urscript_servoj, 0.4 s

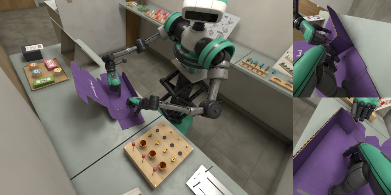R joints 59 18 -43 68 75 -81 -60, 563 -42 835, 1 0 -100, 0 100 0, 60, tips 16 -5 125, 15 98 126, 6 43 74, -10 40 66, -22 39 59. L joints 35 40 -26 97 78 -69 -77, 536 163 844, 39 -8 -92, 4 100 -7, 31, tips 16 -15 107, 16 -78 107, 6 -44 74, -10 -40 66, -21 -39 60. Torso joints 237. Base. Camera 779 671 1574, -37 -57 -73, -89 45 11
servoj([1.0225, 0.3073, -0.7480, 1.1814, 1.3032, -1.4144, -1.0506]) # right
rq_move(94) # right
set_thumb([0.016, -0.005, 0.125]) # right
set_index([0.015, 0.098, 0.126]) # right
set_middle([0.006, 0.043, 0.074]) # right
set_ring([-0.010, 0.040, 0.066]) # right
set_little([-0.022, 0.039, 0.059]) # right
servoj([0.6049, 0.6992, -0.4491, 1.6939, 1.3697, -1.2067, -1.3352]) # left
rq_move(173) # left
set_thumb([0.016, -0.015, 0.107]) # left
set_index([0.016, -0.078, 0.107]) # left
set_middle([0.006, -0.044, 0.074]) # left
set_ring([-0.010, -0.040, 0.066]) # left
set_little([-0.021, -0.039, 0.060]) # left
set_torso([0.237])
set_base([0.000, 0.000, 0.0000])

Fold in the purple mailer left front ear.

servoj([1.0100, 0.3076, -0.7495, 1.1720, 1.3018, -1.4032, -1.0590]) # right
rq_move(134) # right
set_thumb([0.018, 0.004, 0.125]) # right
set_index([0.015, 0.093, 0.126]) # right
set_ring([-0.010, 0.040, 0.065]) # right
set_little([-0.021, 0.039, 0.059]) # right
servoj([0.6260, 0.6448, -0.5139, 1.7172, 1.3088, -1.2206, -1.2259]) # left
rq_move(172) # left
set_index([0.016, -0.079, 0.107]) # left
set_middle([0.006, -0.044, 0.075]) # left
set_base([0.000, 0.000, 0.0002])
